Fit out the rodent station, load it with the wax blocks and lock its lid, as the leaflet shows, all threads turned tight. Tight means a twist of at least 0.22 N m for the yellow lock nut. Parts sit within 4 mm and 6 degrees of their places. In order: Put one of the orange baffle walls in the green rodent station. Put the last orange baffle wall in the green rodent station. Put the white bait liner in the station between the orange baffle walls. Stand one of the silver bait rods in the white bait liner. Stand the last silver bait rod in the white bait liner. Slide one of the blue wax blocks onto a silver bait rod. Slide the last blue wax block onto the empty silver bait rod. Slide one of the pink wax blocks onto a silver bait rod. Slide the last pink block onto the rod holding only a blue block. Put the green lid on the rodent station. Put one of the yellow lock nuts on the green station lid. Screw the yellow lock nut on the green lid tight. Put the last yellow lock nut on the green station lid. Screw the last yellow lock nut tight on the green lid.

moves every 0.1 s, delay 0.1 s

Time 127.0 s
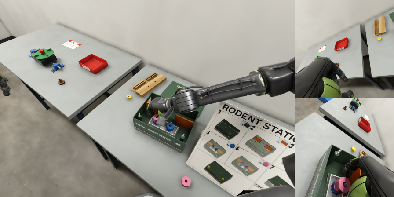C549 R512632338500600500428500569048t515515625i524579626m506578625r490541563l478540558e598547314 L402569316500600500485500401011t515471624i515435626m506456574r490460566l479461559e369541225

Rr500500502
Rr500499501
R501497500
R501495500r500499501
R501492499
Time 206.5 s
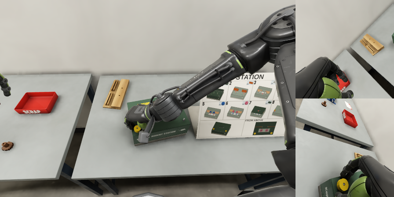C549 R492624320500600500408501540035t515522624i523572625m507572625r490540566l478539558e574529322 L402569316500600500485500401011t515471624i515435626m506456574r490460566l479461559e369541225

R499498501500487501500l501500501
hold
hold
hold
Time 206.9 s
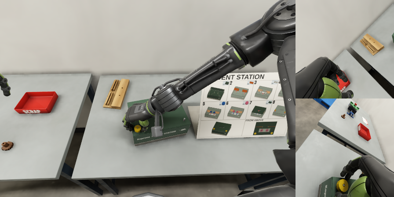C549 R492623320500600500402500519035t516522624i523572625m507572625r490540566l479539560e572523321 L402569316500600500485500401011t515471624i515435626m506456574r490460566l479461559e369541225

hold
R501499499500501500500t499505500i500491500m500491500
R501499499500502500500
R501500499500504500500t500505500i500496500m500496500
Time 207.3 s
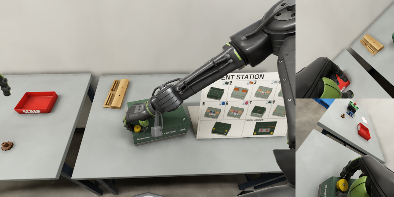C549 R492623320500600499402500521028t515524624i523567625m507567625r490540566l479539560e572524321 L402569316500600500485500401011t515471624i515435626m506456574r490460566l479461559e369541225

R501500499500506500500t500504500i500497500m500497500
R501499499500511500500t502515496i499494498m499493497r500500499l500500499
R501499499500519500500t504536485i498483494m499483492r500500497l500500498
R501500499500533501500t508550470i497475488m498475486l501500497e507533504
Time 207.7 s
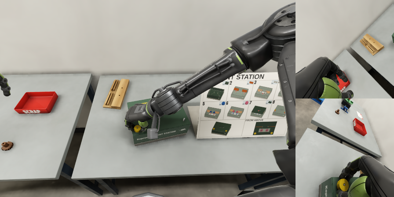C549 R491624320500600499406500533020t514528624i523562625m506564625r490540566l479539559e575527321 L402569316500600500485500401011t515471624i515435626m506456574r490460566l479461559e369541225

R501499500500546501500t507544476i497478491m498478489r500500497
R501499501500553501500t506543478r500500497l501501497e477532509
R502499501501555500500t503540480m497479490r500500497
R501499500501555500500t504536483i497484493m494481491r500500497l500500498e454524509
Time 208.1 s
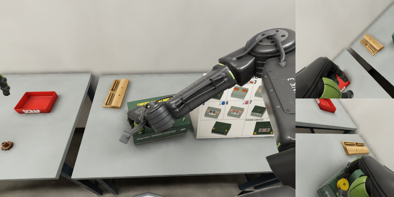C549 R491623320499600499447501585017t514529624i525560624m511563625r490540562l479540555e573541324 L402569316500600500485500401011t515471624i515435626m506456574r490460566l479461559e369541225

R502500500501555500500t504529488i497490496m498485493r500500497l500500498e453522505
R504499501501555500500t501521493i498494498m503490496l500500498
R504499500500555500500t500512497i499498500m500493498r500501497l500501498e461524498
R504500500500555500500t500508498i499499500m500494498l500501498e464518496
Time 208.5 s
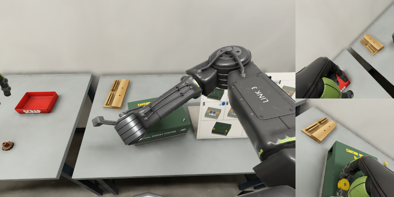C549 R492624321499600500525500597017t515529624i524560624m506563625r490540559l479540553e555552326 L402569316500600500485500401011t515471624i515435626m506456574r490460566l479461559e369541225

R504500499500552499500t499506498i499499500m500495498e465500496
R503499499500534499500m500495498r500501499l500501499e478491498
R503499499500513500500t499511497i499497499m500494498r500502499
Rt500518495i499493498m500490496
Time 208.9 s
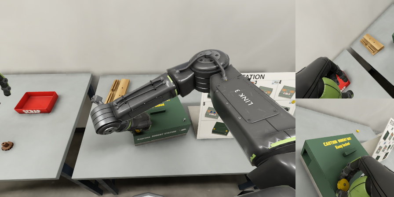C549 R492624321500600500576500565020t515528624i524561625m506563625r490541557l478541551e543553325 L402569316500600500485500401011t515471624i515435626m506456574r490460566l479461559e370541225

R503499498500500500500t502527491i498489496m499487494
Rt502527490m499487494
Rt501522493i498491497m499489495
R502499499500498500500t500508498i499497499m500496499
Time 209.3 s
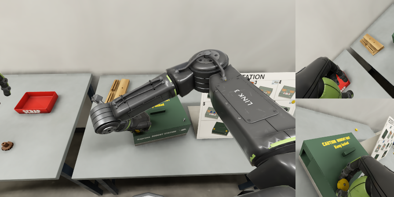C549 R492624321500600500577500564018t516529624i524561625m506563625r490543556l478542551e542553325 L402569316500600500485500401011t515471624i515435626m506456574r490460566l479461559e369541225

R502499499500496500500t499498500i500501500m500501500
R502498499500488501500t499496500i500503500m501503500
R502496499500478501500t499495500i500505500m501505500
R501496499500464500500t499494500i500509500m500508500r500498503l500499501e514480503
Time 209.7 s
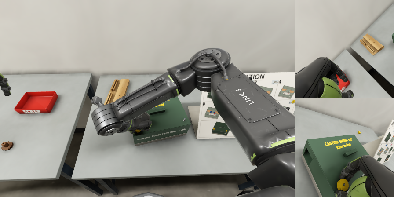C549 R492623321500600500569500573024t516525624i524563625m507565625r490543556l478542551e543553325 L402569316500600500485500401011t515471624i515435626m506456574r490460566l479461559e369541225

R500498500500452500500r500498506l501498505e522476503
R500499500500446500500t500499500m499503500r500498506l500499504
R501499499500445500500t500501500r500500503l500499503e537476500
R501498499500445500500r500500502l500500502
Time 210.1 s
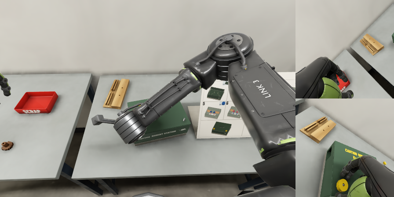C549 R492623321500600499506501600036t515521624i524571625m506572625r490540562l478540555e552544326 L402569316500600500485500401011t515471624i515435626m506456574r490460566l479461559e369541225

R500498499500445500500r500500502e543479494
R500499498500445500500l500500502
R501499498500445500500r500500502e533476490
R501500499500445500500r500500502l500500502
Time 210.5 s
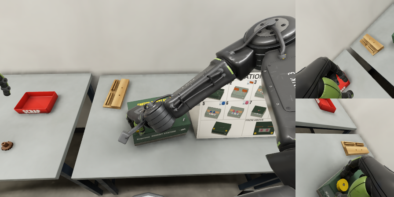C549 R491623320501600499431501573035t515522624i524572625m506571625r490540564l478540557e569535324 L402569316500600500485500401011t515471624i515435626m506456574r490460566l479461559e369541225

R501501500500448500500e500470493
R500500500500466501500l501500501
R500498501500487502500l501499501
R501499500
